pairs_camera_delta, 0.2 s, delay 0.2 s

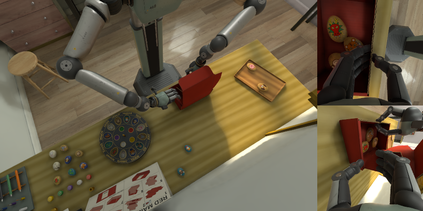R 95 -47 924, 75 -17 64, 43 -61 -67, 30, tips 0 -25 145, 23 22 146, 0 23 146, -23 22 146. L 203 -176 1039, -24 48 85, -50 -81 31, 0, tips 0 9 144, 23 -5 146, 0 -5 145, -23 -5 145. Base. Camera 976, -4 -34 -94

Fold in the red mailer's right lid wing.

R: position x=+50 y=-21 z=+0 rotation rx=+6.5 ry=-3.8 rz=+0.9 grip=+1 thumb thumb_x=+0 thumb_y=+0 thumb_z=+0 index index_x=+0 index_y=+1 index_z=+0 middle middle_x=+0 middle_y=+1 middle_z=+0 ring ring_x=+0 ring_y=+2 ring_z=+1 | L: position x=+0 y=+2 z=+7 rotation rx=+0.3 ry=+0.1 rz=+0.0 grip=+1 thumb thumb_x=+0 thumb_y=-26 thumb_z=-15 index index_x=+0 index_y=+16 index_z=-7 middle middle_x=+0 middle_y=+13 middle_z=-6 ring ring_x=+0 ring_y=+12 ring_z=-6 | base forward=+0 left=+0 turn_left=+0.0
